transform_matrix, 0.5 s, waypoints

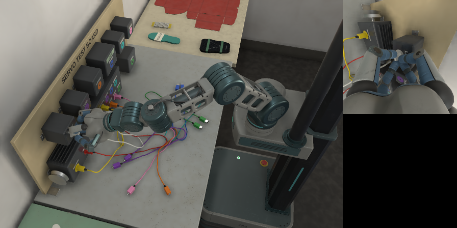R 685 414 1054, 82 -5 -57, 36 -73 58, 13, tips 0 -23 156, 8 0 150, 0 9 150, -15 0 154. Base. Camera 223 992 1932, 15 -63 -76, -97 -24 1
matrix: 0.444 0.364 0.819 0.685 0.683 -0.729 -0.045 0.414 0.581 0.579 -0.572 1.054; gripper: 0.013; thumb: 0.000 -0.023 0.156; index: 0.008 0.000 0.150; middle: 0.000 0.009 0.150; ring: -0.015 0.000 0.154
base: 0.000 0.000 0.000

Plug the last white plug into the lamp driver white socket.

matrix: 0.398 0.320 0.860 0.682 0.688 -0.724 -0.049 0.414 0.607 0.612 -0.508 1.054; gripper: 0.036; thumb: 0.000 -0.036 0.157; index: 0.027 0.000 0.154; middle: 0.000 0.027 0.155; ring: -0.032 0.000 0.156
base: 0.000 0.000 -0.001
